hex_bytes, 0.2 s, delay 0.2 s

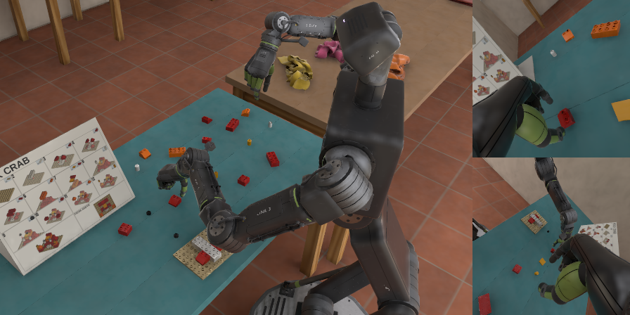R 110 828 1284, -1 100 1, -51 0 -86, 25, tips 15 19 124, 15 75 125, 7 44 74, -10 40 66, -21 39 59. L -165 1102 1107, 1 100 1, 84 0 -54, 29, tips 15 -16 124, 15 -78 125, 6 -43 74, -10 -40 66, -22 -39 60. Base. Camera 1164, 2 65 76, 100 -4 0

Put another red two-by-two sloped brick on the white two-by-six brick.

800800800800800800BD2800800800800800800800800800800800800800800800800800800800800800B23800800800800800800800800800800800800800800800800800800
